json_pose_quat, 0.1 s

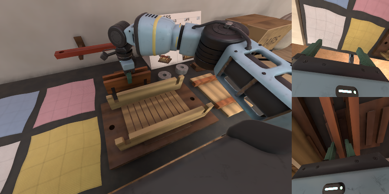R 640 -99 70, 1 -1 -100, 100 0 1, 29. L 433 394 243, 0 0 -100, 0 -100 0, 110. Base. Head -22 50. Camera 228 -29 409, 60 -24 -77, -37 -93 0
{"right": {"position": [0.640, -0.099, 0.070], "rotation": [0.005, 0.707, 0.707, 0.001], "gripper": 0.029}, "left": {"position": [0.433, 0.394, 0.243], "rotation": [0.000, 1.000, 0.000, 0.000], "gripper": 0.110}, "base": [0.000, 0.000, 0.000], "head": [-0.383, 0.873]}

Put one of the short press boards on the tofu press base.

{"right": {"position": [0.640, -0.099, 0.061], "rotation": [0.005, 0.707, 0.708, 0.002]}}
